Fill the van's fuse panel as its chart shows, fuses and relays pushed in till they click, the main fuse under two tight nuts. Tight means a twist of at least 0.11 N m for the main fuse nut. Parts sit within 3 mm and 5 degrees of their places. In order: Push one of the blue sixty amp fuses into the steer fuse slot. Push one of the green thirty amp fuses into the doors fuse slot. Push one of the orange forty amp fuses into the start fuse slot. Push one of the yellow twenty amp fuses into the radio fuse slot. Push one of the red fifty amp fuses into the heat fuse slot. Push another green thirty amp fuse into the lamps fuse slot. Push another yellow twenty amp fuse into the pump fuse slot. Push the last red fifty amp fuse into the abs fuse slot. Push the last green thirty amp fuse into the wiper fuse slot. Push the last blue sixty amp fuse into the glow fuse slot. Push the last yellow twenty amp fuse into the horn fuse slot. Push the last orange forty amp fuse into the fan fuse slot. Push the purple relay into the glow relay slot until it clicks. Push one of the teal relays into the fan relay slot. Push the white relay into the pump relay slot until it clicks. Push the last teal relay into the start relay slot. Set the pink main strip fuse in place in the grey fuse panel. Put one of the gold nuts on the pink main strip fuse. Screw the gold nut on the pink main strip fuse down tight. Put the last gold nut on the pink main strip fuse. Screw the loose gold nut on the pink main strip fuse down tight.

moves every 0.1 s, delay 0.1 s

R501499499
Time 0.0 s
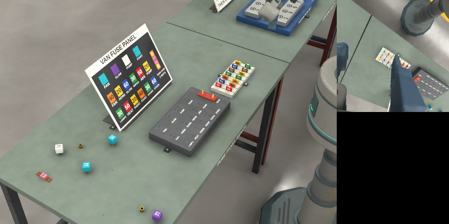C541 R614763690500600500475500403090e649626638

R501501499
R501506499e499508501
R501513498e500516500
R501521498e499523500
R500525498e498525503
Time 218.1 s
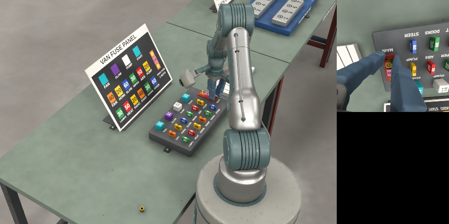C541 R549818636500600500417500444020e554682572

R505495498500447500500
R506496499500440500500
R507498501500440500500
R506498503500440500500
R506499504500439500500
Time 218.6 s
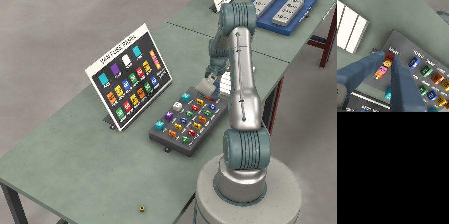C541 R552817636500600500494500400020e555682571

R505498505500439499500
R503500506500440499500
R499502507501440500500
R498503506500452500492
R499501503501474500500
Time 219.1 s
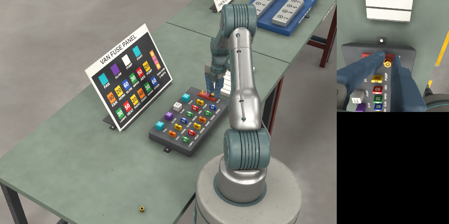C541 R552818639499600500583500445020e556684573

hold
hold
R501499497500513500500
R501500495500535500500
R501500493500553500500
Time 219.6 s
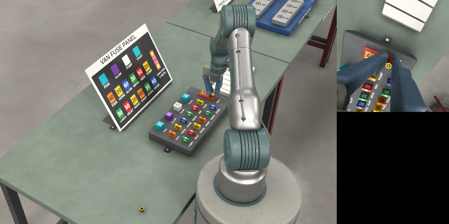C541 R552818640500600500588500452014e555684573

R500499492500560500500
R498499493500561501500
R497499493500561501500
R496499494500561501500
R495499495500561501500
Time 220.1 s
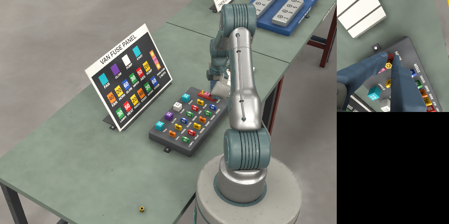C541 R552818637500600500509500400014e555683572

R494499497500561501500
R494499498500561501500
R495499499501548501500
R497499500501526501500
hold
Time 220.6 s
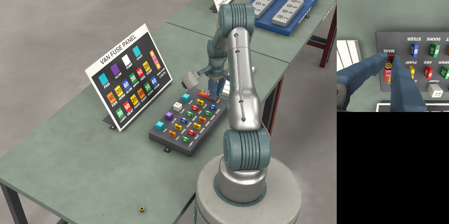C541 R549818635500600500418500442014e554682572

hold
hold
R500499500500499500506
hold
hold
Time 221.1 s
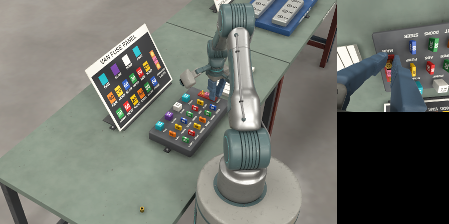C541 R549818635500600499417500444014e554683572

R500499500501500500500
hold
hold
R502497498500487500500
R503495497500465500500
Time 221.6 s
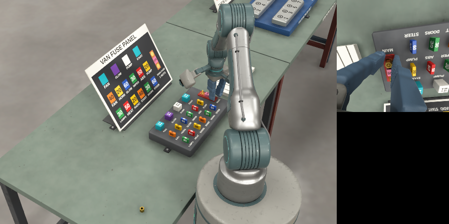C541 R549818636500600500417500444020e553683572

R505494497500447500500
R506496499500441500500
R507498502500440500500
R506499504500440500500
R506499504500439500500
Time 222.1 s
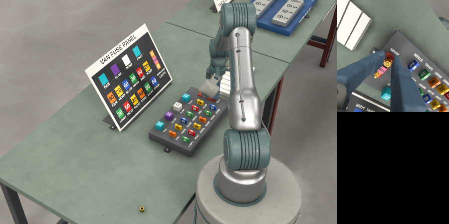C541 R552817636500600500495500400020e555682571

R505499504500439499500
R503500506500440499500
R499502508500440500500
R498503506500452500493
R499501503501474500500
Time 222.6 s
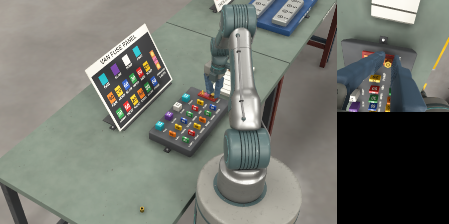C541 R553818640500600499584500445019e556684573

hold
R500500498
R501500496500513500500
R501500494500535500500
R501500492500554500500
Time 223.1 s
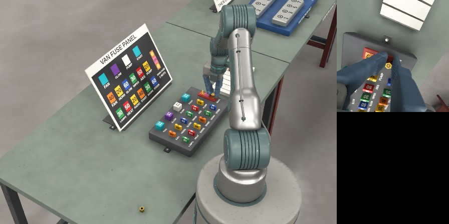C541 R552818640500600500585500447014e555685573

R500500492500561500500
R498500492500562501500
R497500493500561501500
R495500494500561501500
R495500495500561501500
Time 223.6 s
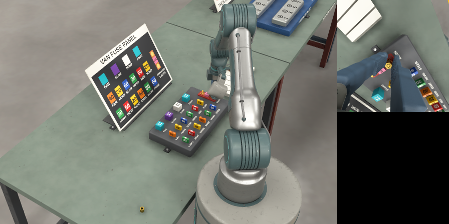C541 R552818637501600500499500400014e555683572

R494499497500561501500
R493499498500561501500
R494499499500549501506
R497499500501527501500
hold
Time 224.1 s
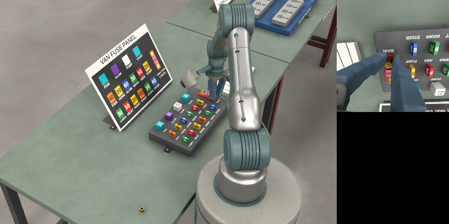C541 R549819636500600499417500444020e553683572

hold
R502497498500487500500
R503495497500465500500
R505494497500447500500
R506496499500441500500
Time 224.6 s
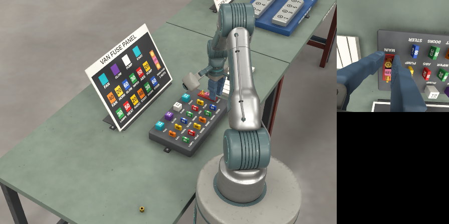C541 R550818635500600500437500422020e554682571

R507498501500440500500
R506499503500439500500
R506499504500439500500
R504499505500439499500
R503500506500440499500
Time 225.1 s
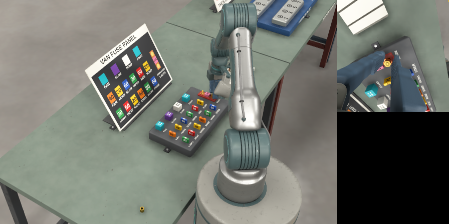C541 R553817637500600500546500411020e556683572

R499502507501440500500
R499503506500452500492
R499501503500474500500
hold
hold
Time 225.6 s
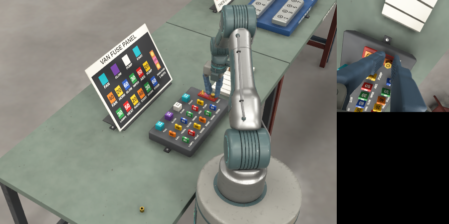C541 R553818640500600499590500457020e556685574

hold
hold
R501500497500513500500
R501500494500535500500
R501500493500554500500
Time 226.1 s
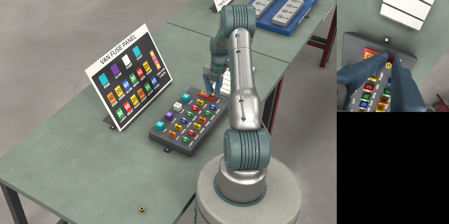C541 R552818640500600500585500447014e555685573

R500500492500561500500
R498500492500562500500
R497500493500562500500
R496500494500561501500
R495500495500561501500
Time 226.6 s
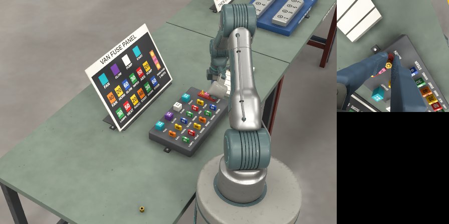C541 R552818637501600500499500400013e555683572

R494500497500561501500
R494500498500562501500
R495500499500549501506
R497500500500527501500
hold
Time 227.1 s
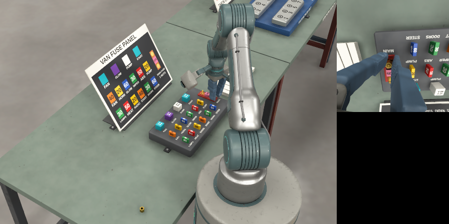C541 R549818636500600499419500442014e554683572

hold
R502497498501488500500
R503495497501466500500
R505494497501447500500
R506496499500440500500
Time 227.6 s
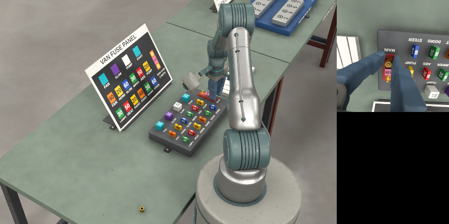C541 R550818635500600500437500423019e554682571

R507498501500439500500
R506499503500440499500
R506499504500440499500
R504498505500439499500
R503500506500439500500
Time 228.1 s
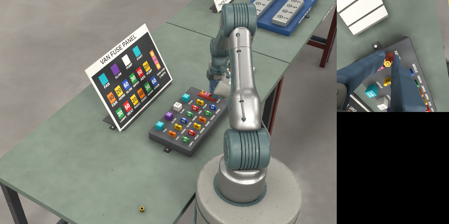C541 R553817637500600500536500407019e555682572

R500502507500440500500
R499503505500453500493
R498501503501474500500
hold
hold
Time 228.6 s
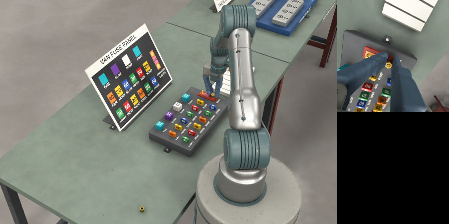C541 R552818640500600500590500457014e555685573

R501500497500514499500
R501500495500536500500
R501500493500553500500
R500500492500560500500
R499500493500562500500
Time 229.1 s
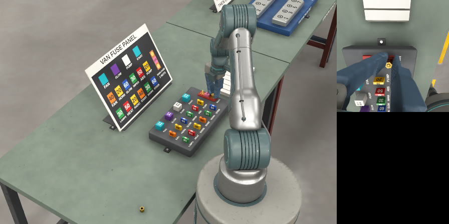C541 R553818639500600500559500419014e555684573

R497500493500562501500
R496500494500562501500
R495500495500561501500
R494500497500561501500
R494500498500561501500
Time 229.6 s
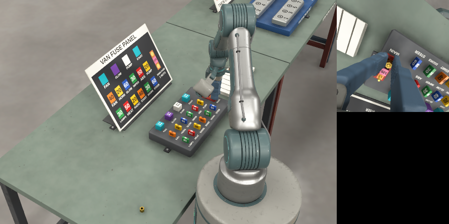C541 R551818636501600500459500409014e554683572

R495500499500549501500
R497500500500527501500
hold
hold
hold
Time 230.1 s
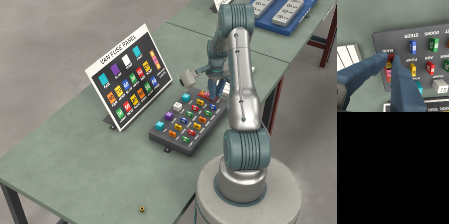C541 R549818636500600499417500444013e554683572

R500500500501501500506
hold
hold
hold
hold
hold
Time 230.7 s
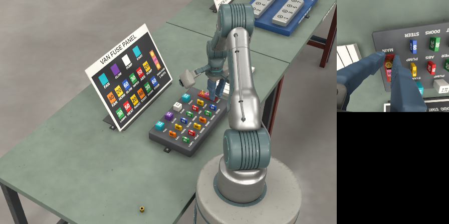C541 R549819636500600500417500444019e553683572

R502497498498489502500
R502495496494471506500
R503495496492456507500
R505496498495451504500
R506499500498449501500
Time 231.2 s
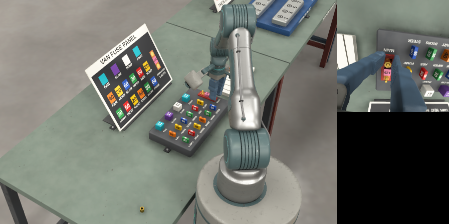C541 R550818635495600491447490416019e556685574

R506502503500449500500
R505503504500460500493
R503502502500479500500
hold
hold
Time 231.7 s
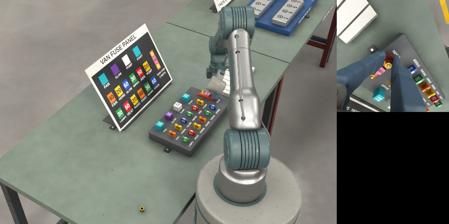C541 R552819637500599489507489401014e555687575

R499499498500511500500
R497499497500530500500
R496499496500545500500
R495499497500550500500
R494499498500551500500
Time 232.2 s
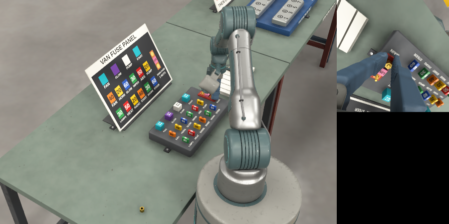C541 R551819636497599490475489404014e556687575

R494499499500551500500
R495499500501541500506
R497499500501523501500
hold
hold
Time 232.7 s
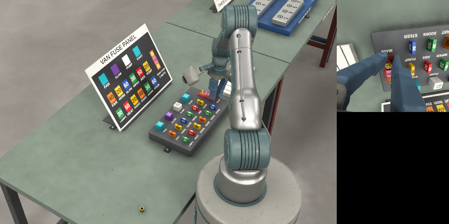C541 R549819635492599494418490444014e556685574

hold
hold
R502497498500489500500
R503495496500471500500
R504494497500456500500
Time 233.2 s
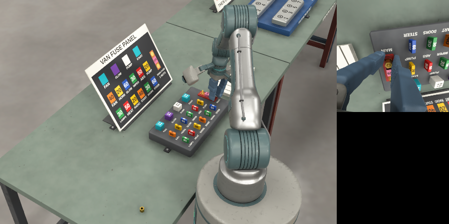C541 R549819636491599494420489441020e556685574

R505496498500451500500
R507500500500450499500
R507503503500450499500
R505503504500460500492
R503501502500479500500
